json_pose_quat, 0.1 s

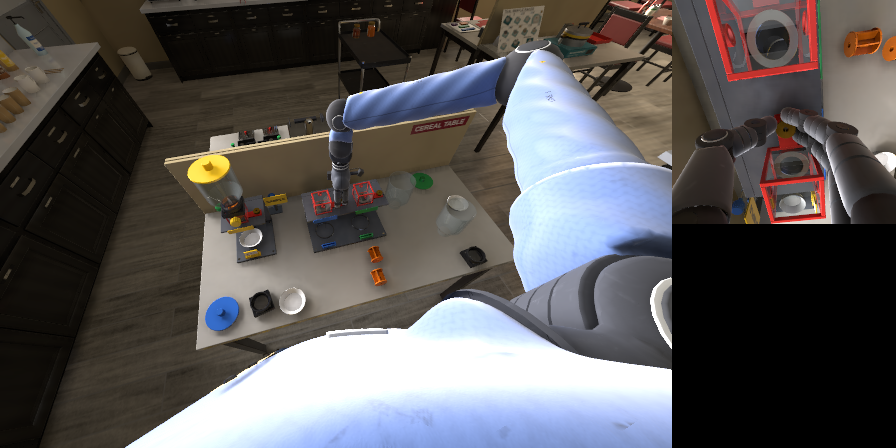R 708 -199 205, 0 -1 -100, -98 20 0, 12, tips 0 -20 176, 15 5 175, -15 22 179. Base. Head -15 56. Camera 127 -28 928, 54 -14 -83, -26 -97 0
{"arm": {"position": [0.708, -0.199, 0.205], "rotation": [0.003, 0.631, -0.776, 0.001], "gripper": 0.012, "thumb": [0.000, -0.020, 0.176], "index": [0.015, 0.005, 0.175], "middle": [-0.015, 0.022, 0.179]}, "base": [0.000, 0.000, 0.000], "head": [-0.261, 0.977]}

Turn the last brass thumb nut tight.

{"arm": {"position": [0.710, -0.193, 0.207], "rotation": [-0.001, 0.640, -0.769, 0.000], "gripper": 0.016, "thumb": [0.000, -0.023, 0.176], "index": [0.015, 0.008, 0.175], "middle": [-0.015, 0.026, 0.179]}}
